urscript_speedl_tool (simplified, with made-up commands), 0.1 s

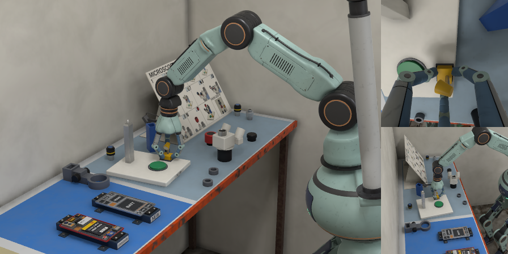R -90 884 1985, -5 100 0, 82 4 57, 28, tips 0 -22 145, 20 11 144, -18 10 144. Base. Camera 1683, 0 37 93, 100 1 0

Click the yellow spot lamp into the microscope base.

speedl(in_tool([-0.004, -0.001, 0.009, 0.00, 0.00, 0.00]), a=5)
rq_move(235)
set_thumb([0.000, 0.000, 0.000])
set_index([0.000, 0.000, 0.000])
set_middle([0.000, 0.000, 0.000])
set_base([0.000, 0.000, 0.00])
